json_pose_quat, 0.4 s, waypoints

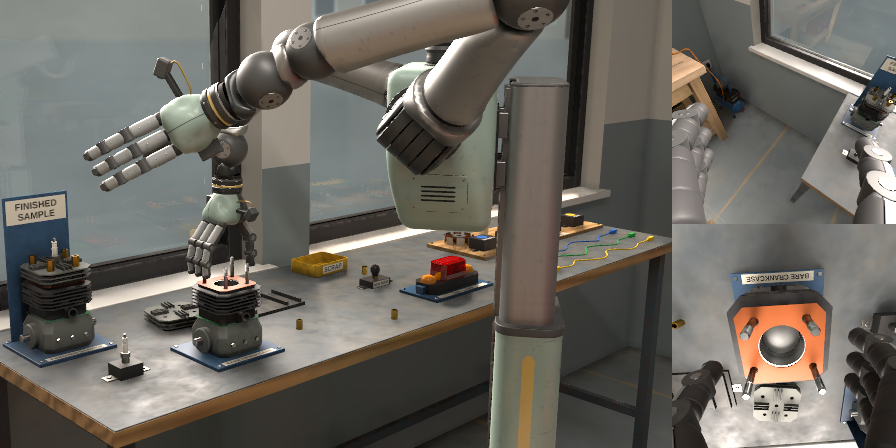R 479 -76 186, 3 2 -100, 57 82 4, 113, tips 0 -66 145, 23 65 147, 0 65 147, -23 65 146. L 470 423 468, 86 -7 -50, -8 -100 0, 126, tips 0 76 145, 23 -74 147, 0 -74 147, -23 -74 147. Base. Camera -22 1624 661, 16 -96 -22, -99 -16 1
{"right": {"position": [0.479, -0.076, 0.186], "rotation": [0.013, 0.298, 0.954, 0.014], "gripper": 0.113, "thumb": [0.000, -0.066, 0.145], "index": [0.023, 0.065, 0.147], "middle": [0.000, 0.065, 0.147], "ring": [-0.023, 0.065, 0.146]}, "left": {"position": [0.470, 0.423, 0.468], "rotation": [0.022, 0.865, -0.035, 0.500], "gripper": 0.126, "thumb": [0.000, 0.076, 0.145], "index": [0.023, -0.074, 0.147], "middle": [0.000, -0.074, 0.147], "ring": [-0.023, -0.074, 0.147]}, "base": [0.000, 0.000, 0.000]}

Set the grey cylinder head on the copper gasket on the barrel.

{"right": {"position": [0.519, -0.116, 0.234], "rotation": [0.164, 0.156, 0.972, 0.069], "gripper": 0.126, "thumb": [0.000, -0.072, 0.145], "index": [0.023, 0.072, 0.147], "middle": [0.000, 0.071, 0.147], "ring": [-0.023, 0.071, 0.146]}, "left": {"position": [0.470, 0.422, 0.469], "rotation": [0.021, 0.865, -0.035, 0.500]}}
